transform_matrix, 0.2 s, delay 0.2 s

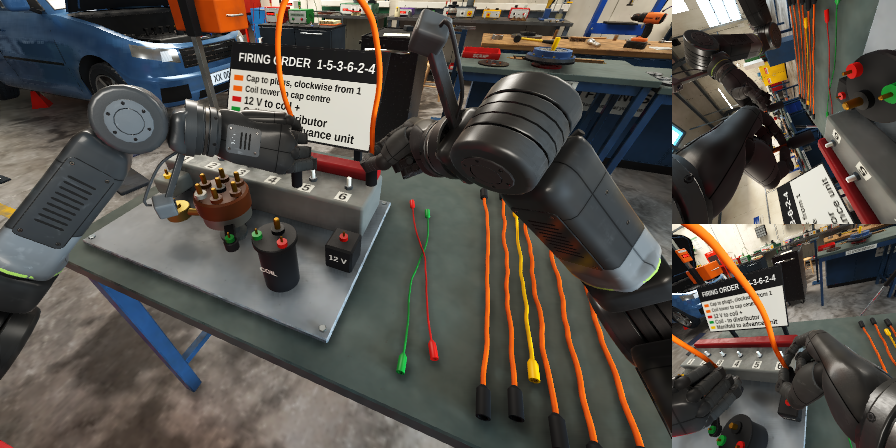R 558 -45 243, 37 69 -62, 88 -47 -1, 0, tips 18 41 106, 20 59 106, 7 45 63, -10 43 56, -22 42 51. L 593 56 233, 80 -41 -44, 45 89 -1, 0, tips 18 -37 106, 19 -53 108, 7 -45 62, -10 -43 56, -22 -42 51. Base. Head 0 30. Camera 175 0 444, 76 0 -65, 0 -100 0
right matrix: 0.298 0.882 0.365 0.558 0.543 -0.472 0.695 -0.045 0.785 -0.009 -0.619 0.243; gripper: 0.000; thumb: 0.018 0.041 0.106; index: 0.020 0.059 0.106; middle: 0.007 0.045 0.063; ring: -0.010 0.043 0.056; little: -0.022 0.042 0.051
left matrix: -0.395 0.453 0.799 0.593 0.194 0.892 -0.409 0.056 -0.898 -0.006 -0.440 0.233; gripper: 0.000; thumb: 0.018 -0.037 0.106; index: 0.019 -0.053 0.108; middle: 0.007 -0.045 0.062; ring: -0.010 -0.043 0.056; little: -0.022 -0.042 0.051
base: 0.000 0.000 0.000
head: -0.002 0.523

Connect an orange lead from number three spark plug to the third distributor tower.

right matrix: 0.297 0.882 0.366 0.557 0.544 -0.471 0.694 -0.045 0.785 -0.007 -0.620 0.243; thumb: 0.020 0.054 0.098; index: 0.021 0.049 0.102; ring: -0.010 0.044 0.055; little: -0.021 0.042 0.051
left matrix: -0.394 0.452 0.800 0.593 0.194 0.892 -0.409 0.056 -0.898 -0.006 -0.439 0.233; thumb: 0.019 -0.050 0.099; index: 0.021 -0.041 0.101
base: 0.001 0.018 -0.020
head: -0.004 0.525
